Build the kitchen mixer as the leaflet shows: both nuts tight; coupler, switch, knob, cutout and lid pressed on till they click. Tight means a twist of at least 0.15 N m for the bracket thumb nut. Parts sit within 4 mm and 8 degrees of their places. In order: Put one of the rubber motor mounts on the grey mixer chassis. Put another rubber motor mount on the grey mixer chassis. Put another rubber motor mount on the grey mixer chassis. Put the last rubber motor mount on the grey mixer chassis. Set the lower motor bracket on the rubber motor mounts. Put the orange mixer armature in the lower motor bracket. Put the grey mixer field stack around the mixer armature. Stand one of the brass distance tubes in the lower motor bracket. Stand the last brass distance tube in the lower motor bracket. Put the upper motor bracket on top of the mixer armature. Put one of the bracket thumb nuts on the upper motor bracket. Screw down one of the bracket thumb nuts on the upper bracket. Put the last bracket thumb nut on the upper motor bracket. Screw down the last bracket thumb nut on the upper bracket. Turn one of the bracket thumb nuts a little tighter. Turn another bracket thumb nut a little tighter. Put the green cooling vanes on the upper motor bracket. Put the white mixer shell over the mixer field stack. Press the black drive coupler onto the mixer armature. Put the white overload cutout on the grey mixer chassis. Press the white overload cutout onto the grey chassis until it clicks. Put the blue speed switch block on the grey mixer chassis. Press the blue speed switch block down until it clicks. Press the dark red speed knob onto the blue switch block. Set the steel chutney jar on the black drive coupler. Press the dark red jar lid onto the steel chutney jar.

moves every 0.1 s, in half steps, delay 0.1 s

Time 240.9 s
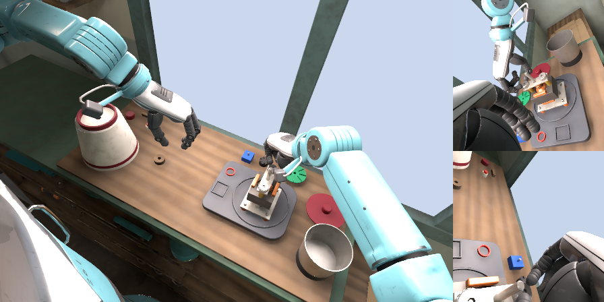C549 R540631342500600500461500592005t518533607i518562609m506543574e561581249 L483608341500600500400500495026t515473624i523433625m507432625e397565378

R498500501500398500500t500500499
R496500501500394500500
R497500503500394500500i500500499
R497500503500412500500
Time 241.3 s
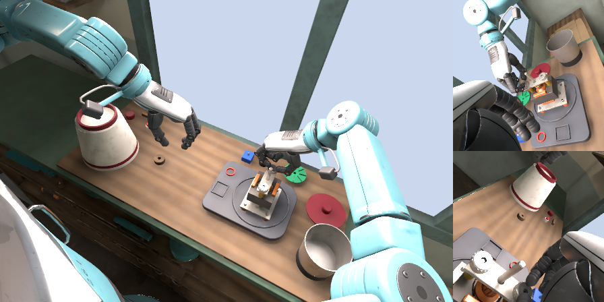C549 R540631342499600500410499543005t518533607i518561608m506543574e554583263 L483608341500600500400500495026t515473624i523433625m507432625e397565378

R498498501500452500500i500501500
hold
hold
hold
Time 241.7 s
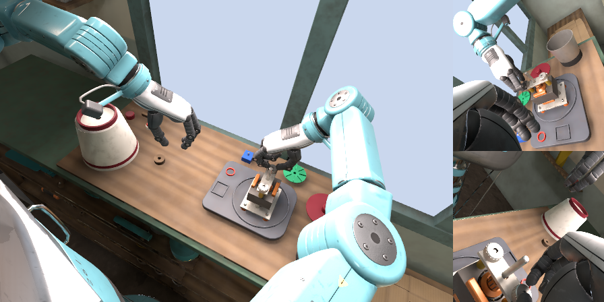C549 R540630342498600500401498514005t518533606i518561608m506543574e546581276 L483608341500600500400500495026t515473624i523433625m507432625e397565378

R508480493499506498500 L532508494500502500500
R519458481499516498500e535480461 L566516484499504498500
R541440459500534500500e558478422 L601524475499508498500
R558434439500550500500e569478391 L621528470501508497500
